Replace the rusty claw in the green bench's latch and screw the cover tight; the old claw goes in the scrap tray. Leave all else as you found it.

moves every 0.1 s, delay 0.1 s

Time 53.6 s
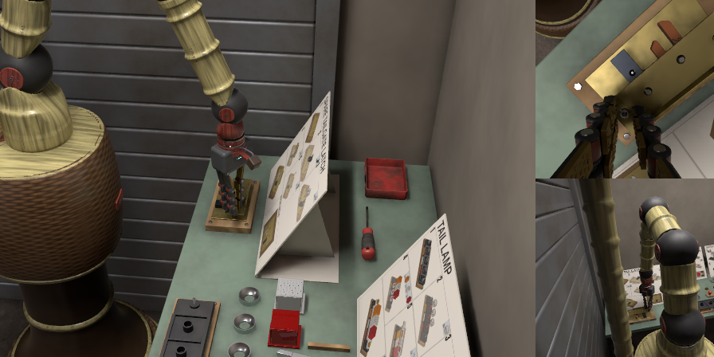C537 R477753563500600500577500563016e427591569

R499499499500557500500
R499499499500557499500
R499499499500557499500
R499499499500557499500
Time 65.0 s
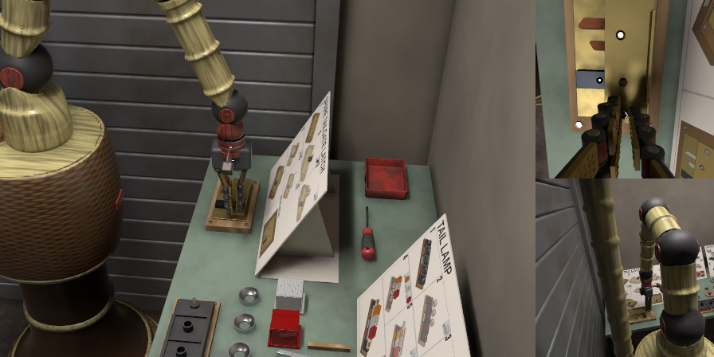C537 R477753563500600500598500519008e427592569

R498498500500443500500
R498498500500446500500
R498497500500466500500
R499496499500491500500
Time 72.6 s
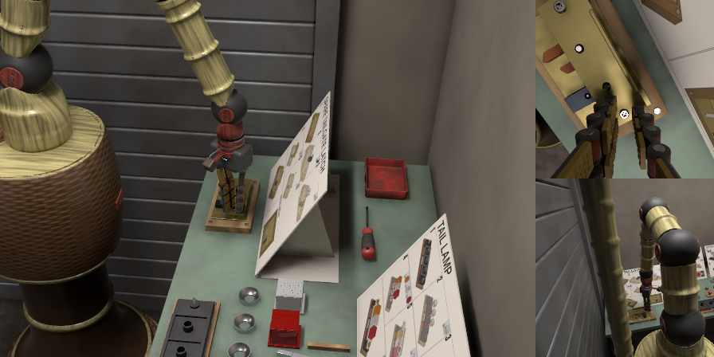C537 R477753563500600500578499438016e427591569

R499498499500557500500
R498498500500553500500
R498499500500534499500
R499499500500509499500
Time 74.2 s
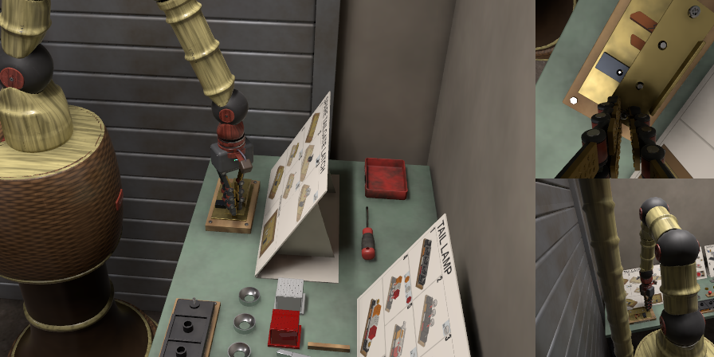C537 R477753563500600500576500565008e427591569

R498497500500466501500
hold
R500497499500498500500
hold
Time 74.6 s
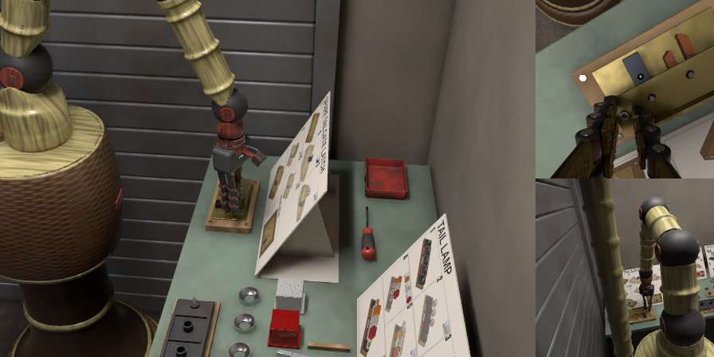C537 R477752563500600500553500585016e427591569

hold
hold
R499499500500523500500
R500500499500547499500
R500500499500557499500
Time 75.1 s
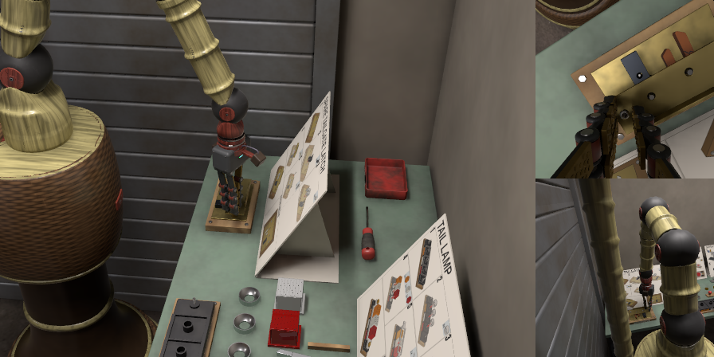C537 R477752563500600499570501571016e427591569

R499499499500557499500
R499499499501557500500
R499499499501557500500
R499499499500557500500
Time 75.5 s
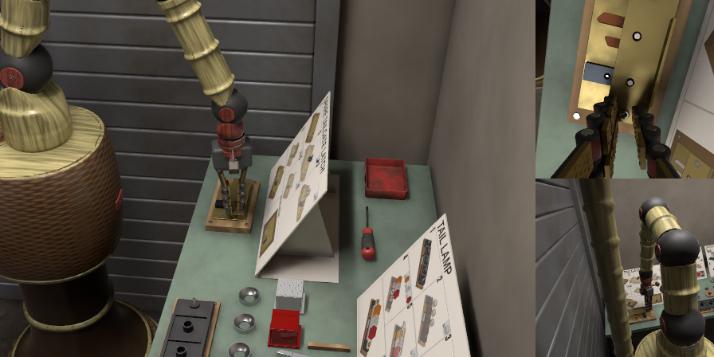C537 R477753563500600500600500506016e427591569

R499499499500557500500
R499499499500557499500
R499499499500557499491
R498499500500556500500
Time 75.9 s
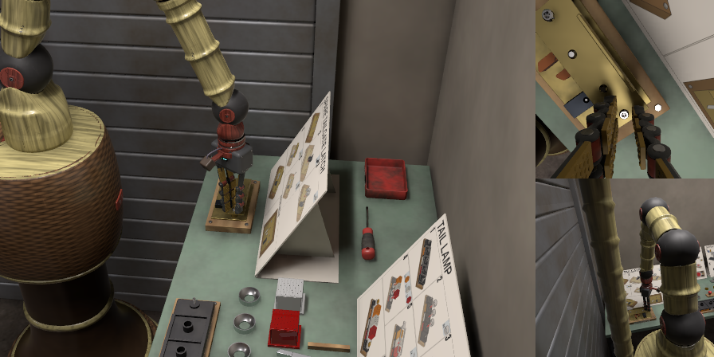C537 R477753563500600500571500430016e427592569

R498499500501553500500
R499499499500534500500
R499498499500509500500
R499498500500479500500
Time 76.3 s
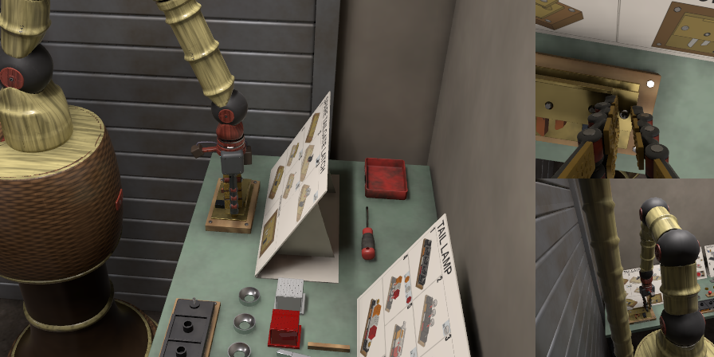C537 R477753563500600500509500400010e427592569

R499498500500456500500
R499498500500445500500
R499498500500442500500
R499498500500442500500
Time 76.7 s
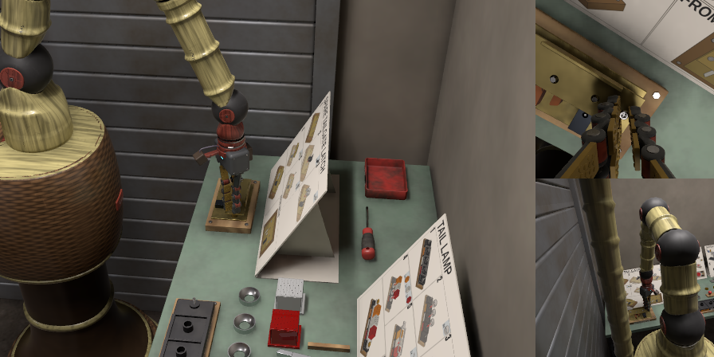C537 R477753563500600500557500418008e427592569

R498498500500443500500
R498498500499443501500
R498498500499443501500
R498498500500443500500
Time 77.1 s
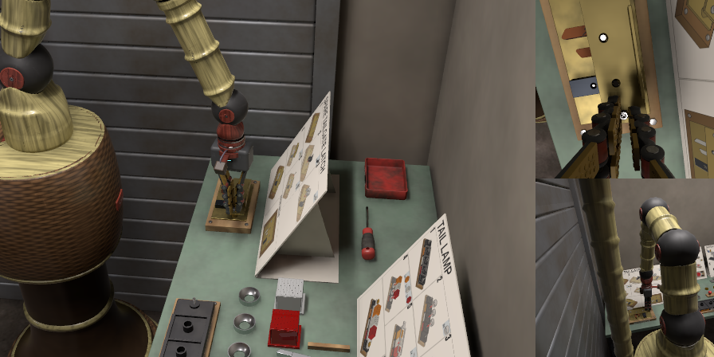C537 R477753563500600500599500488007e427592569

R498498500500443500509
R498498500500443500500
R498498500500447501500
R498497499500466501500
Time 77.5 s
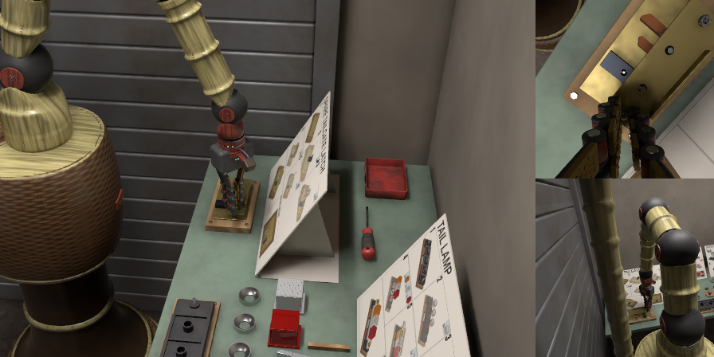C537 R477753563501600500575500566007e427591569

R498497499500491500500
R499498499500521499500
R500498500500545500500
R500498500500555500500
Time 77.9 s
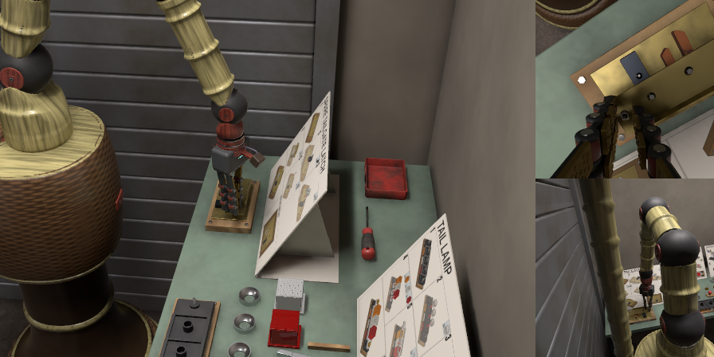C537 R477753563500600500563500577016e427591569

R500499499500557500500
R499499499500557499500
R499499499500557499500
R499499499500557500500
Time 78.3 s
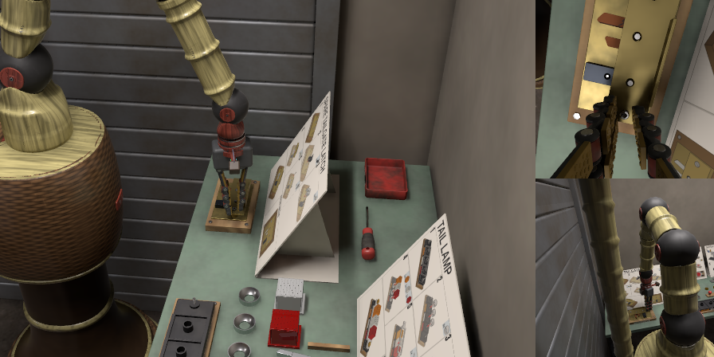C537 R477753563500600500600500506016e427591569

R499499499500557500500
R499499499500557499500
R499499499500557499491
R498499499501557500500
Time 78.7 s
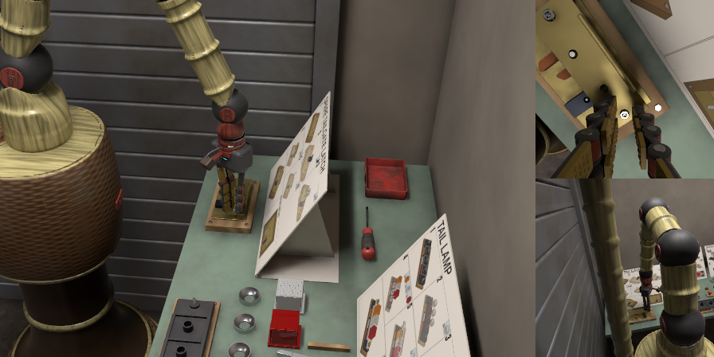C537 R477753563500600499571499430016e427591569

R498499499501553500500
R499499499500534500500
R499498500500509500500
R499498499500479500500
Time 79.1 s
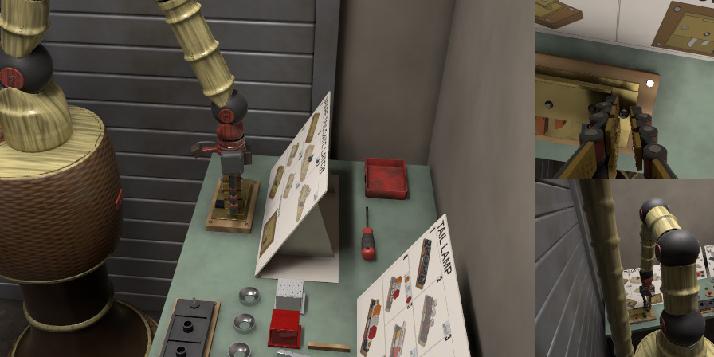C537 R477753563500600500509500400010e427592569

R499498499500455500500
R499498500500445500500
R499498500500443500500
R498498500500443500500
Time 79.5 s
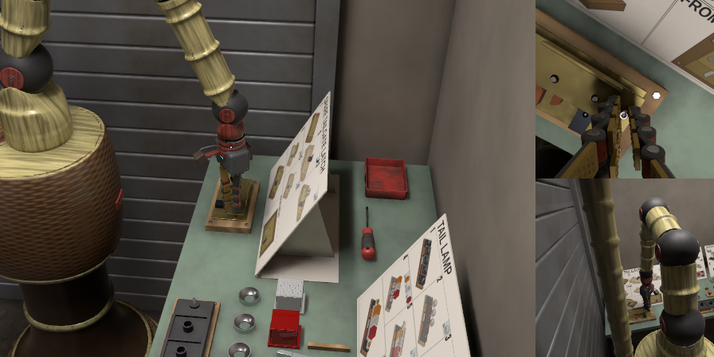C537 R477753563500600500557500418008e427592569

R498498500500443500500
R498498500500443500500
R498498500499443500500
R498498500499443501500
